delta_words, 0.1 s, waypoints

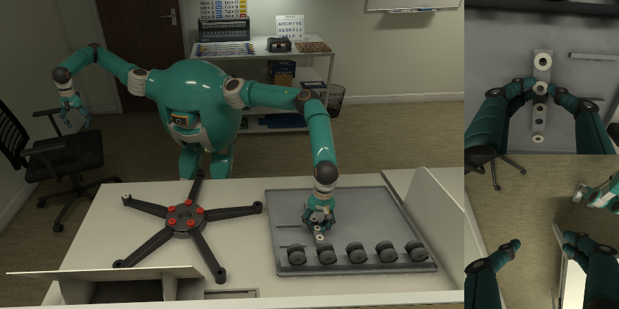R -729 680 1271, 0 100 -1, 100 0 4, 67, tips 0 -43 145, 12 41 147, -12 42 147. L 268 829 757, 0 100 0, -100 0 -2, 16, tips 0 17 146, 12 -17 147, -12 -16 146. Base. Camera 872, -2 56 83, 100 3 0

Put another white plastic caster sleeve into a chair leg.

R right 0 cw 1 open 1t500500500i500501500m500500500 L down 1 cw 1 close 15t500489496i500510497m500508498 B500500500
